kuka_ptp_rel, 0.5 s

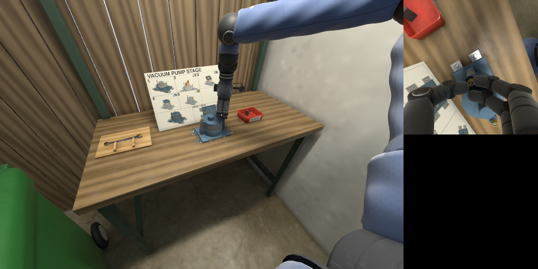R joints 130 41 -123 110 -75 26 -4, 720 -260 97, 0 1 -100, -93 38 0, 1, tips 0 -15 159, 15 13 160, -15 5 157. Torso joints 497. Base. Head -13 39. Camera 139 -24 473, 76 -17 -63, -22 -98 0

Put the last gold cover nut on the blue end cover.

PTP_REL {A1 -0.24, A2 0.04, A3 0.45, A4 -0.16, A5 -0.39, A6 -0.05, A7 3.71}
GRIP(6.5)
SET_thumb({thumb_x 0.0, thumb_y -8.0, thumb_z 2.3})
SET_index({index_x 0.0, index_y 12.7, index_z 5.3})
SET_middle({middle_x 0.0, middle_y 2.4, middle_z 0.1})
